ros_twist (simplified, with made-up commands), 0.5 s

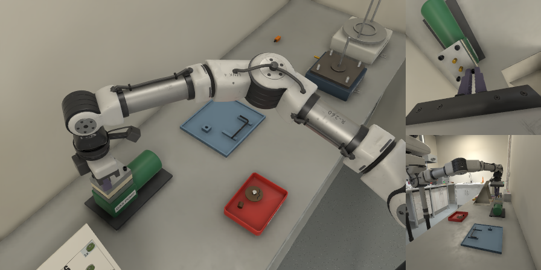R 821 249 146, -1 -1 -100, -94 35 1, 8. Base. Camera 379 533 866, 36 -55 -75, -82 -57 3

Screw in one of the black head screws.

twist: {linear: {x: 0.000, y: 0.000, z: 0.000}, angular: {x: 0.00, y: 0.00, z: 0.01}}
gripper: {position: 0.023}
cmd_vel: {linear: {x: 0.000, y: 0.000}, angular: {z: 0.000}}
